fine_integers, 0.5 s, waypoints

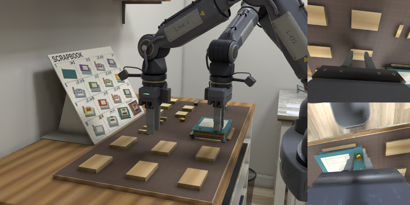R 364 53 61, 0 0 -100, 7 100 0, 28. L 520 209 79, 0 0 -100, 1 -100 0, 34. Base. Camera 190 1128 374, 33 -92 -22, -94 -34 1
36402,5260,6144,-1171,-31393,76,2775,51967,20886,7910,31383,162,-52,3448,0,0,0

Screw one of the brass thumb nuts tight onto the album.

36425,5244,6057,8735,-30168,-37,1375,51971,20888,7901,31384,162,-59,3448,4,3,2
